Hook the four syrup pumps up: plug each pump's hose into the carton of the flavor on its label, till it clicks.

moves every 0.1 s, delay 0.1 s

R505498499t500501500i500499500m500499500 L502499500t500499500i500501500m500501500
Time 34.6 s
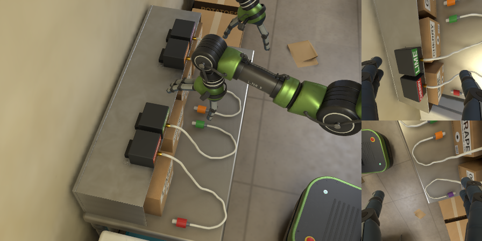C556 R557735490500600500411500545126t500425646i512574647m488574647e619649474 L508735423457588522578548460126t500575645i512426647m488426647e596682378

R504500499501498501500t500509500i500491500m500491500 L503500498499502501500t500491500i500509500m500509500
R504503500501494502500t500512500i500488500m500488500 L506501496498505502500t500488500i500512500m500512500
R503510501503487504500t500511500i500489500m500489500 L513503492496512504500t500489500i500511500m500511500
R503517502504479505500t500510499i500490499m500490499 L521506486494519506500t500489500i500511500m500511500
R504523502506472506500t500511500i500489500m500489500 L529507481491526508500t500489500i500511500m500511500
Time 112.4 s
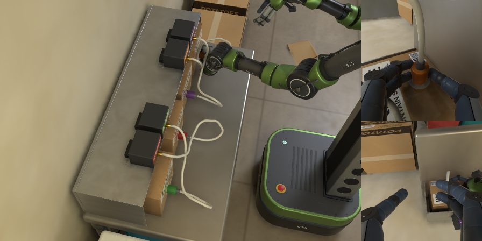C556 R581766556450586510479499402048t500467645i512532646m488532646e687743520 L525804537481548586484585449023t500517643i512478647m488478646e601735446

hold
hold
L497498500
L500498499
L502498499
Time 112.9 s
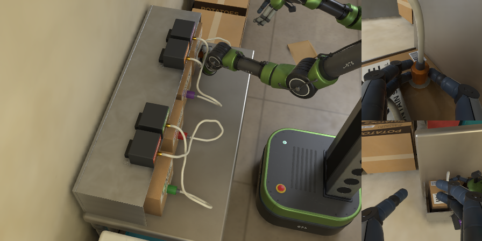C556 R581766556450586510479499402048t500467645i512532646m488532646e687743520 L524804537481548586484585449023t500517643i512478647m488478646e600735446

L504498499
hold
hold
hold
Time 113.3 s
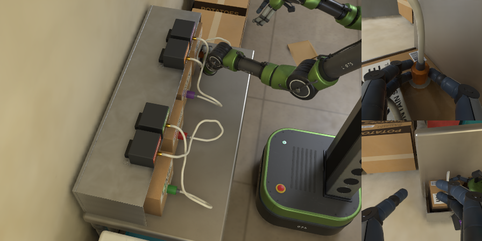C556 R580766556450586510479499402048t500467645i512532646m488532646e687743520 L524804537480547586485585450023t500518643i512478647m488478646e601736445

hold
L503499498t500476489i500523491m500521492
Lt500491496i500510496m500509496
Lt500509501i500495499m500495499
Lt500515502i500490500m500490500
Lt500516502i500489500m500489501
Lt500511502m500490501
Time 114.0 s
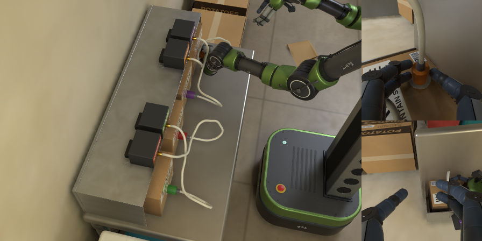C556 R581766556450586510479499402048t500467645i512532646m488532646e687743520 L525804537480548586485585449032t500524644i512475646m488475646e602736445

Lt500504500i500497500m500493500
Lm500495500
L502497497t500499500m500497500
L506494492m500499500
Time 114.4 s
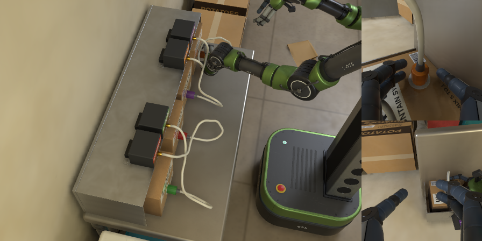C556 R581766556450586510479499402048t500467645i512532646m488532646e687743520 L525804536481548586485585449051t500534646i512468646m488465647e602736445

L513488485m500501500
L520482478
L529476473m500502500
L539470470m500503500
